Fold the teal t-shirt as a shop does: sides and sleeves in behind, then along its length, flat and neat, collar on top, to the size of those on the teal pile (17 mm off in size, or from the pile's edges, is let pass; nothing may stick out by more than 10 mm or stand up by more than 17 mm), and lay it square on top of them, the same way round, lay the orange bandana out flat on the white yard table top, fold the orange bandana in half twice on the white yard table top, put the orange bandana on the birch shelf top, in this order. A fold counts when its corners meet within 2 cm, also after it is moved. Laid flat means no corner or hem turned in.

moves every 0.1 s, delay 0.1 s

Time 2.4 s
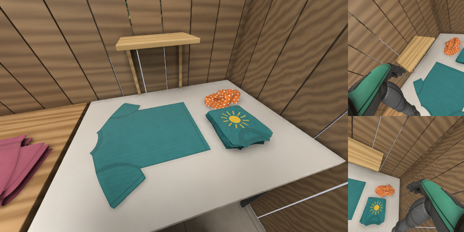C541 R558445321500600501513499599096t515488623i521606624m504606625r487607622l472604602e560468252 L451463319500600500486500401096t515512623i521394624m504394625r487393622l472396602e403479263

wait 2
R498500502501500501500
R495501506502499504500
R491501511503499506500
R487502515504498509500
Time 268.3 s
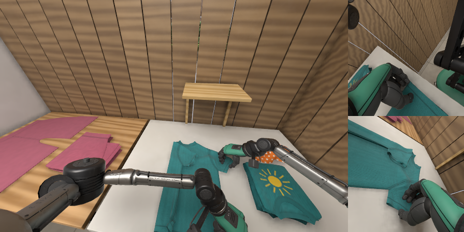C532 R565625342500600501425499566024t515527624i521565625m504566625r488567622l472570609e609570249 L539625275500600500415499553025t515473624i521434626m504433625r487432622l472431609e436573293

R500503501t502520495i500492498m500496499l500494500 L498502502t500495500
R499503502t503532488i499485495m500492497r500495500 L497503502i500506500m500506500r500505500l500505500
R498503502t504531485i499482494m500490497r500496500l501497500 L497503502t499496500i500506500m500506500r500505500l501505500
R498502502t502521489i499486495m500492498r500496500l500497500 L497503502t499496500i500506500m500506500r500505500l501505500
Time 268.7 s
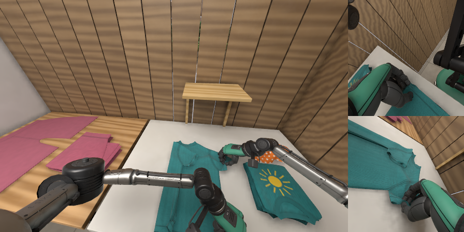C532 R564625343500600501425499566000t517545619i520559623m504560623r488562622l472564609e609570249 L538625275500600500415499553015t516469624i521439626m504439626r487438622l472436609e436573293

R498502502i500485495m500493498l500497500 L497503502t499496500i500506500m500506500r500505500l500505500
R498503502t503521489i500484494m500493498r500497500l500496500 L497503502t500496500i500506499m500506499r500505500l500505500
R497503502t503522489i500483494m500492498r500497500l500496500 L497504503t500496500i500507499m500506499r500505500l500505500
Rt503522488r500497500 L497504503t500496500i500506499m500506499r500505500l500505500
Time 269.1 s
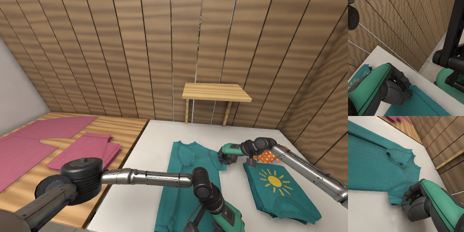C532 R563625344500600501425499566000t517546620i521559624m504557623r488558622l472560609e608570250 L537625276500600501415499553003t515465624i521447625m504446625r487444622l472442609e435573293

R499504501t503523487i499481493m501492497r500497500l500498500 Lt499496500m500505500r500506500l500505500
Rt503524487m501492497r500497500l500498500 Lt499496500i500505499m500505500r500506500l500505500
R500504500i499480492l500498500 L499504501t500496499i499504499m500501500r500505500l500505500
Rt503525486l500498500 Lt501480493i498513495m501505497
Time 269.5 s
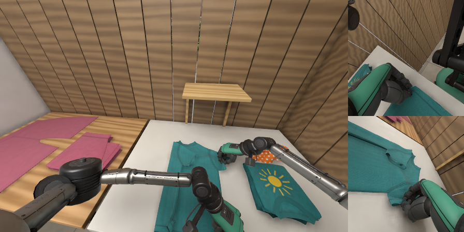C532 R563625344500600501425499566000t517546620i520559625m504556624r488554622l472557609e607570251 L537625277500600501415500553000t516463625i522448626m503451626r487451622l472449609e434573294

Ri500479492m501492497r500499500l500498500 L499504501499500500500t504466484i497521491m501510495
Rt503526486r500499500 Lt505460478i498524488m501512493
Rm501491496 Lm502511494
Rt504527485i502479491r500498500l500499500 Li497524488
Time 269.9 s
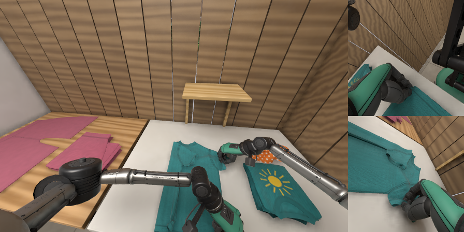C532 R563625344499600501425499566000t516545621i517558625m504555624r488553622l472555609e608570251 L537625277500600500415500553000t516461624i522448626m505452625r487453622l472451609e434573293

Ri503478491m500491496
hold
hold
R501502500499499499500m501491496l501499500 L500502501500499500500
R500497500t505528485 L499500501
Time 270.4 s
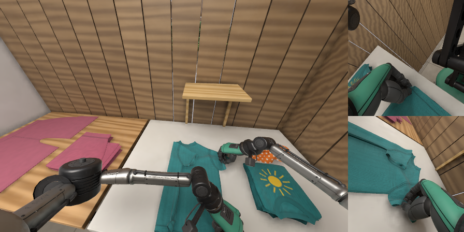C532 R563625344500600501425499566000t515545621i516558625m503554624r488551622l472554609e608570251 L537625277500600500415500553000t515460624i521448626m502453625r487453622l472451609e434573293

R498490501498497498500r500499500 L499497501499498499500
R496482501498496498500t505528484m501490495l500499500 L498493501499497498500
R491477502498495497500t505528484i504476490 L497490500498496497500
R486476502498495497500r500499500 L495489500498496497500
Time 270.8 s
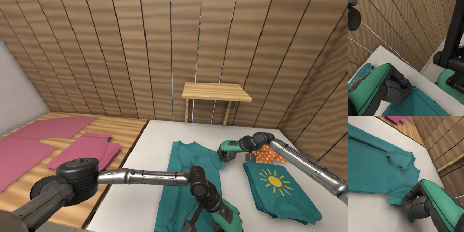C532 R562620344502600498422502562000t515546621i516559626m503554625r488550622l473553609e607569252 L536623276502600499414502550000t515460624i521448626m502453625r487453622l472451609e432573292

R483477503498494497500l500499500 L493489500498496497500
R482479503498493497500t503528484m502491496r500499500 L493490500499496497500
R479481503497491496500 L492491501498494496500
R478482504496488493500t503528483i500475489 L490492501497491493500
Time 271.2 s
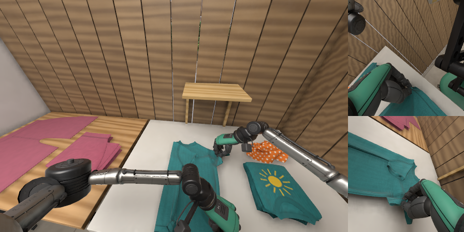C532 R555611345507600496417508555000t518547621i519559626m503552624r488550622l473552609e605566258 L534619276506600497411507545000t515460624i521448626m502453625r487453622l472451609e427572292

R476484504495485491500l500499500 L488493501496488491500
R474486504495484491500t502529483 L488494501496487490500
R476489504496486492500r500499500 L489496501497489491500
R481491503497489493500e482488520 L491496501497492493500
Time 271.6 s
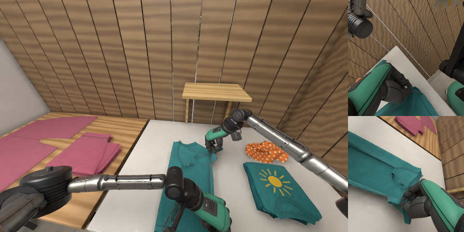C532 R546605346519598492409521536000t519547622i522559626m504551624r488549622l472551609e597563268 L530616277519598494407520530000t515460624i521448626m502453625r487453622l472451609e416573286

R489495502499493496500 L494498500498495496500t505463479
hold
R499500500500499500500
hold
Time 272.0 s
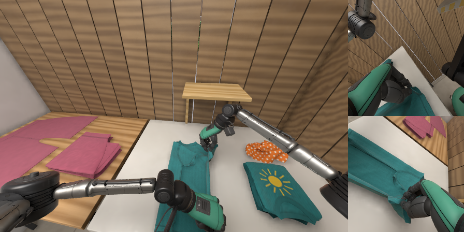C532 R542603347525597493408526528000t519547622i522559626m504551624r488548622l473550609e592559274 L528615277525597493406526524000t515460624i521448626m502453625r487453622l472451609e410574282

hold
hold
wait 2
R495499500499497498500 L498499500500498497500
R489499501499493495500 L495499500499496495500
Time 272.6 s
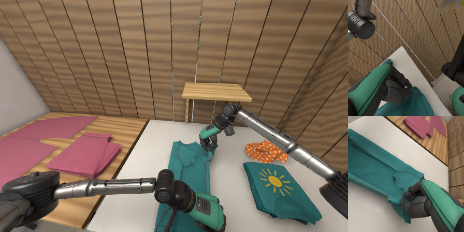C532 R542603347525597492408526528000t519547622i522559626m504551624r488548622l473550609e591559274 L528615277525597493406526524000t515460624i521448626m502453625r487453622l472451609e410574283

R481498502499489491500 L490499501499494492500
R476499503498486489500 L488499501498492491500
R474500503498485488500 L487500501498491489500
R475503503499485488500 L487501500498492489500
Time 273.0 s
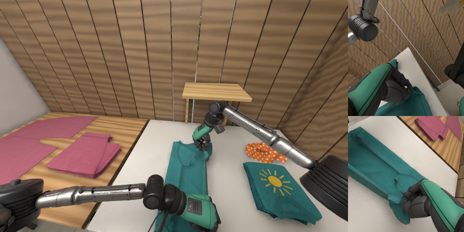C532 R534603348538593495408538512000t519547622i522559626m504551624r488548622l473550609e584557279 L524615277536593494408536514000t515460624i521448626m502453625r487453622l472451609e403573277

R476507502500486488500 L488503500499492489500
R477511502501487488500 L489504500499492489500
R478514502501487488500 L489506499499492489500e484490488
R479515502501487488500 L488506500499492489500e486489491
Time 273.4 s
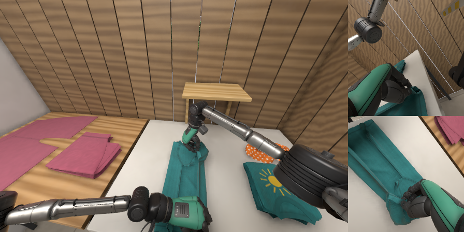C532 R525606349553585504415553495000t519547622i522559626m504551624r488548622l473550609e570554285 L520616278551586498414551504000t515460624i521448626m502453625r487453622l472451609e394572269

R480515501501489490500 L489506501500493490500e488498483
R482515501502491491500 L491507500500493492500
R484515501502491492500e477496501 L494507499501494492500
R486515500502492493500e479495502 L494507499501495492500
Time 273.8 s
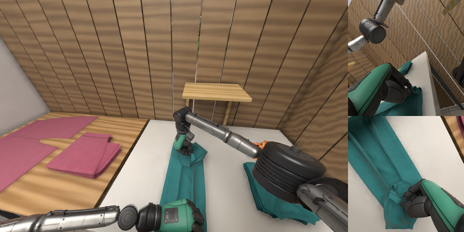C532 R518612350563576513426565484000t519547621i522559626m504551624r488548622l473550609e558553287 L517618278561579503421561495000t515460624i521448626m502453625r487453622l472451609e389571262

R490512501502494494500 L494506499501495493500
R493509501501496496500 L495505500501496496500
R496506500501497498500 L497503500500498498500
L499501500500499499500
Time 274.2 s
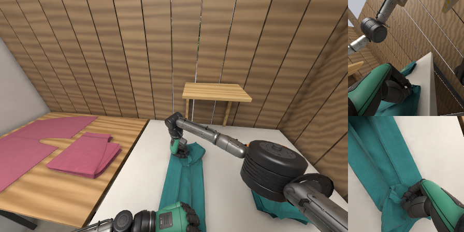C532 R515617351568571520432571480000t519547621i522559626m504551624r488548622l473550609e550552287 L514620279567574508427568491000t515460624i521448626m502453625r487453622l472451609e389579245

hold
hold
hold
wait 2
R498500501
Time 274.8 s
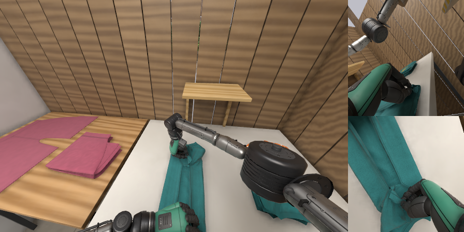C532 R514617351568571521432571480000t519548621i522559626m504551624r488548622l473550609e550553287 L514620278568573508427568491000t515460624i521448626m502453625r487453622l472451609e389580243

R496500503
R493500505
R492500506
R490500506
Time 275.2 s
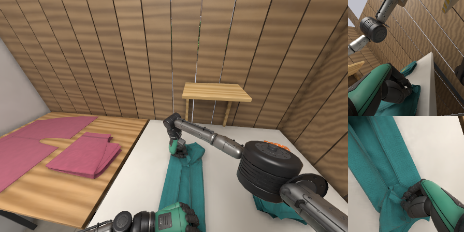C532 R513617352568571521432571480000t519548621i522559626m504551624r488548622l473550609e546552287 L514620278568573508427568491000t515460624i521448626m502453625r487453622l472451609e389580243

R491500505
R493500504
R495500503
R497500502
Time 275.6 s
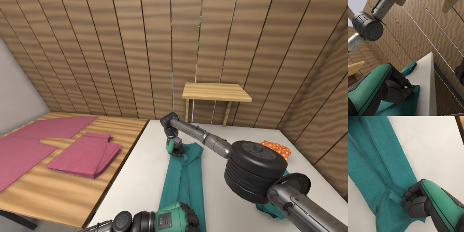C532 R509618354568571521432571479000t519548621i522559626m504551624r488548622l473550609e539551286 L514620278568573508427568491000t515460624i521448626m502453625r487453622l472451609e389580243

hold
hold
R500499500
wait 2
R500501500t501527483 L499500500t505464480i497525488
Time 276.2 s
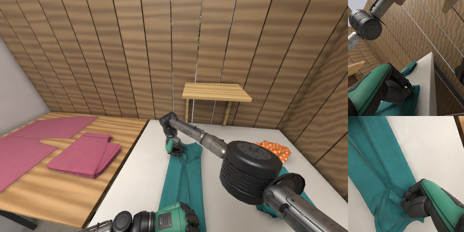C532 R509617355568571521432571479000t519548621i522559626m504551624r488548622l473550609e536551286 L514620278568573508427568491000t515460624i521448626m502453625r487453622l472451609e389580243

R501501500499501501500t499517491i498482493m500498498r500505500l499505500 L498500500t503474487i498517493m502504497r500495500l499495500
R502501499t497496499i499497497m500508500r499514501l499509501 L497500500t501495497i499498499m502492500r499486502l499487501
R502501499500501501500t496481503i499507499m500513501r500516500l499516500 L497500500t500510500i499494498m501484501r500484500l499485501
R501501500500501501500t496478503i500508499m500515501r500511500l500513500 L497500500t499514501i497487500m501487500r501490499l501486500
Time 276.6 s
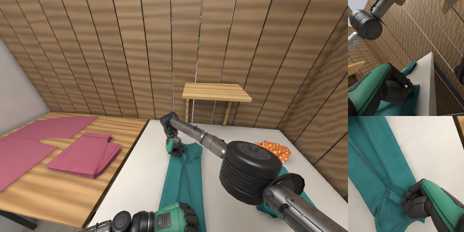C532 R509618355567572520431570479000t518546621i521559625m504555624r487557622l472557610e536551285 L513621279568573508427568491000t515458623i523446626m503447625r487444623l471443610e389580243

R501501500t497480503i500510500m500512501r501508499 L496500500t500516502i498486499m501487500r501493499l502494499
R500500499499501501500t499492501i500504501m500505501l501505500 L496500500t500507501i499491500m501494500l501496499
Rt500499500i500501500r500503500 L497500500t500501500i499498500m500498500
R500499500500501502500i500499500m500499500 L497499500
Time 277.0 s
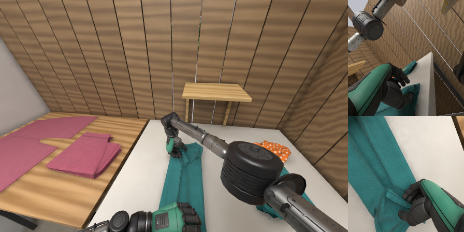C532 R509618354566573518430569480029t514525624i521569626m504569625r488567621l472569610e537551286 L512621279568573508427568491025t515473624i521433625m504433625r488435622l472433609e389579241

R500499500 L497499500t500499500i500501500
R500498500 L497499499
R498498499499501501500 L497498500
hold
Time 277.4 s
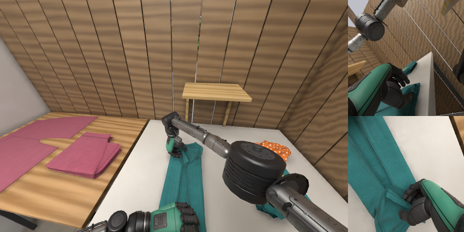C532 R509618354565574518429568481026t515526624i521568625m504568625r487568622l472570610e538551286 L511620278568573508427568491023t515472624i521434625m504434625r488434622l472432609e388579240

hold
hold
hold
R502500500499500504500 L501500499500501503500
R503500500499500507500 L501501499500501505500
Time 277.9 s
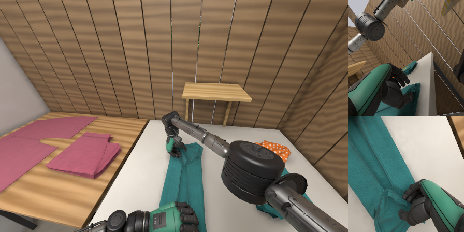C532 R509618354565574517428567481026t515526624i521568625m504568625r487568622l472570610e538551286 L510620279568573508427568491023t515472624i521434625m504434625r488434622l472432609e387578240

R504501500498501510500 L501501500499502508500
R503501500497501511500e519500503 L501501500499502509500
R503501500497501512500 L500499501499502509500e498473543
R503500501497501511500 L499499499499502508500e500482527
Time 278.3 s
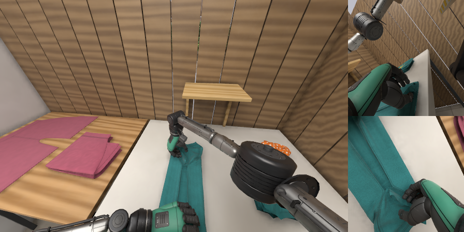C532 R509618354555582514421557480026t515526624i521568625m504568625r487568622l472570610e545552287 L511621278560579506421561492023t515472624i521434625m504434625r488434622l472432609e386572252

R503500500497501511500 L500499500499501508500
R502500500497501510500 L501501499499501508500
R502500500498501511500e514502500 L501500501499501509500
R502501500497501514500 L500500500499502511500
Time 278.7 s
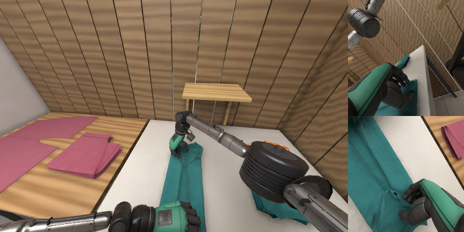C532 R510619354542590510413544479026t515526624i521568625m504568625r487568622l472570610e550553287 L510621278551586504415551493023t515472624i521434625m504434625r488434622l472432609e386569258

R502502500496502517500 L500500501499502513500
R501503500495503519500 L500500501500502514500
R498502499496502519500 L498499501500502513500
R496502498496502518500 L495499501500502511500
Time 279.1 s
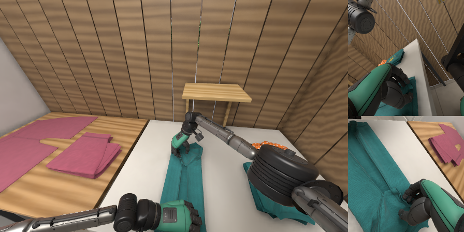C532 R509620354522597505405522479026t515526624i521568625m504568625r487568622l472570610e556556286 L510622278536593502407536495023t515472624i521434625m504434625r488434622l472432609e389573258

R494502498497502516500 L493500501499502509500
R491501498498502512500 L492500501500502509500
R487500497499502508500 L491499501500502509500
R484500496498502506500 L492496501
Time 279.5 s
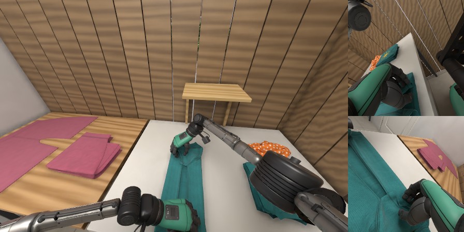C532 R506621353500600500402500481026t515526624i521568625m504568625r487568622l472570610e558559285 L507622279523597501403523497023t515472624i521434625m504434625r488434622l472432609e391574261

R483500496499502505500 L493493502
R484499497499502505500 L493490502500500501500
R486498496499502504500 L492487503
R488495495500503503500 L490486504500498499500
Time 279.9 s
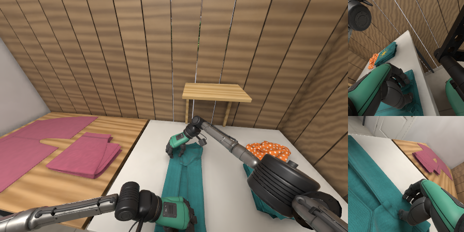C532 R500621352492600499402492484026t515526624i521568625m504568625r487568622l472570610e557562284 L503620279518598501402518498023t515472624i521434625m504434625r488434622l472432609e389571262

R489491495500504501500 L487487506500497498500
R491486494500504500500e517501499 L483487506500496498500
R494483493500505500500e520500499 L480487508500495498500
R499482492500507500500 L477487510500495497500
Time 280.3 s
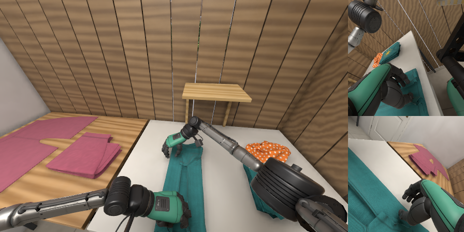C532 R495617350490599499401490489026t515526624i521568625m504568625r487568622l472570610e560563283 L498614282519598501402519495023t515472624i521434625m504434625r488434622l472432609e384564260

R505481490500510500500 L474487512500495497500
R512481487500511499500 L471487512500495498500
R517481485500511499500 L469487513500495498500
R520482486500510500500 L470488513500495498500
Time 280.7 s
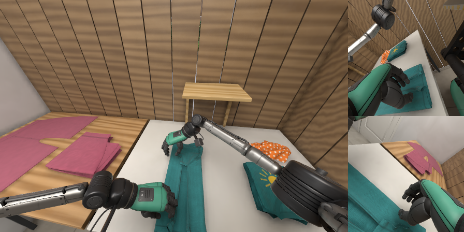C532 R497610346491600500400491501026t515526624i521568625m504568625r487568622l472570610e572564281 L488609286523597503403523488023t515472624i521434625m504434625r488434622l472432609e377550254

R520485486499509500500 L473490512500496498500
R517488489499507500500 L479492509500497499500
R512491492499504500500 L485494507500498499500
R507495496500502500500 L492497504
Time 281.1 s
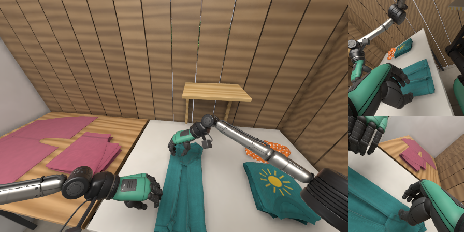C532 R504604341491600501401491514026t515526624i521568625m504568625r487568622l472570610e585564276 L477604290525597505405525483023t515472624i521434625m504434625r488434622l472432609e373535248

R502499499
hold
hold
hold
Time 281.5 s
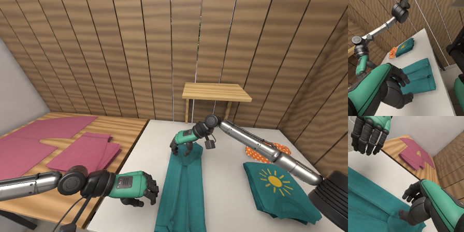C532 R506603340491600502402491516026t515526624i521568625m504568625r487568622l472570610e587563274 L475604291526597505405526482023t515472624i521434625m504434625r488434622l472432609e373532247

hold
hold
L500500499
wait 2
Rr500499500l500499500
R501500502500502499500t500502500m500499500r500498500l500498500
R502501505500504499500t501509498i500496499m500498499
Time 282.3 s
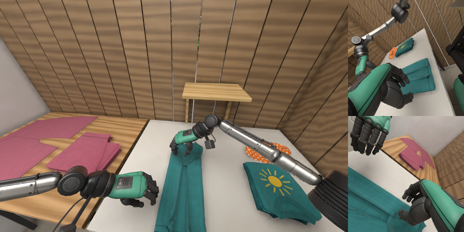C532 R506603340491600501402491516026t515526624i521568625m504568625r487568622l472569610e587563275 L475604291525597505405526482023t515472624i521434625m504434625r488434622l472432609e373532247

R503502508499506499500t500502500i500499500m500499500
R503503510499508499500t501507498i500496499m500498499
R503504512500510498500t500497501i500500501m500499500
R504504514500511498500t500502500i500499500
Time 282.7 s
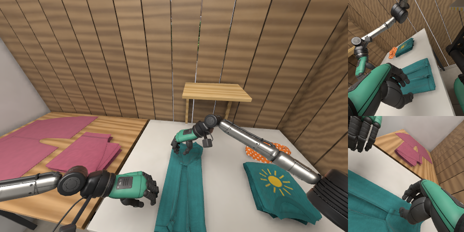C532 R507604343493600501403493525017t516532623i521564625m504566625r488566622l472568610e587563275 L475604291525597505405526482023t515472624i521434625m504434625r488434622l472432609e373532247

R505504515499512498500t500506499i500497500m500498500
R505504515499512498500t500497501i500501500m500500501e498495503
R504505514499512498500e498495503
R504505514500512498500
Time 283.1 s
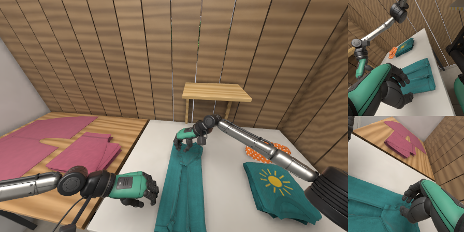C532 R509606349496600501409496541017t515533624i521564625m504565625r488566622l472568610e586562276 L475604291525597505405526482023t515472624i521434625m504434625r488434622l472432609e373532247

R504505514500511498500
R505504515500511498500
R504504514499511498500
R504504512500510499500
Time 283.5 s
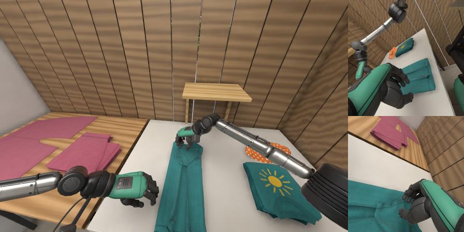C532 R511608355499600500416499555022t515528625i521566625m504565626r488566622l472568610e584561277 L475604291525597505405526482023t515472624i521434625m504434625r488434622l472432609e373532247

R502503509500507499500
R502502506500505499500
R501500503
hold
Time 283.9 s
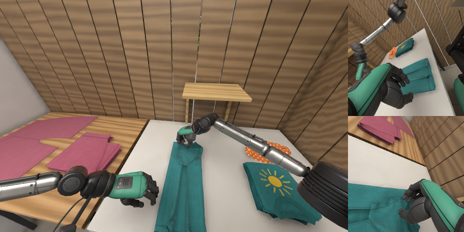C532 R512609358500600500422500563022t515528625i521566625m504565626r488566622l472568610e582561278 L475604291525597505405526482023t515472624i521434625m504434625r488434622l472432609e373532247

hold
R499501500500498500500
R498503500500496500500
R495505499500492500500
R494507499500489500500
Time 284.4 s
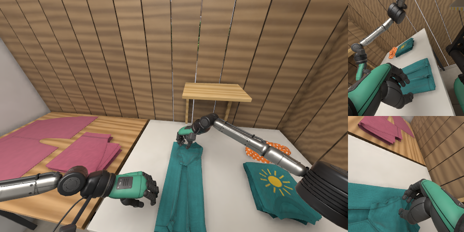C532 R511609359500600500420500561022t515528625i521566625m504565626r488566622l472568610e581561279 L475604291525597505405526482023t515472624i521434625m504434625r488434622l472432609e373532247

R493509499500486500500
R494510500500485500500
R495511500500484500500
R496511500500484500500
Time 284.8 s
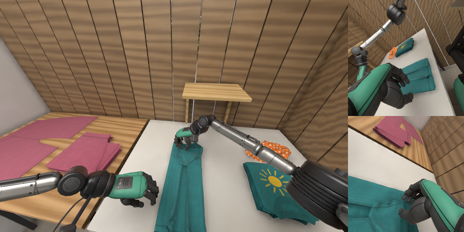C532 R509613358500600500411500545022t515528625i521566625m504565626r488566622l472568610e577562280 L475604291525597505405526482023t515472624i521434625m504434625r488434622l472432609e373532247

R497511499500485500500
R498511499500485500500
R499511500500484500500
R499511501500484500500
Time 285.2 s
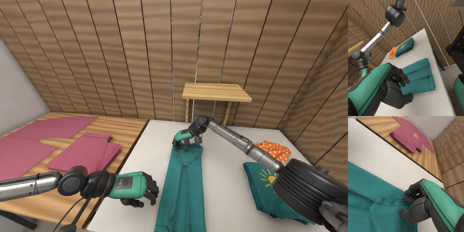C532 R508618358500600500403500525022t515528625i521566625m504565626r488566622l472568610e570563282 L475604291525597505405526482023t515472624i521434625m504434625r488434622l472432609e373532247

R499510500500486500500
R499510499500487500500
R500508500500490500500
R500505500500493500500
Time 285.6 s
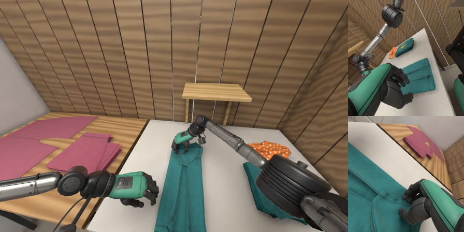C532 R507622358500600499400500505022t515528625i521566625m504565626r488566622l472568610e560561284 L475604291525597505405526482023t515472624i521434625m504434625r488434622l472432609e373532247

hold
hold
Rt499500500
hold
Rm500501500
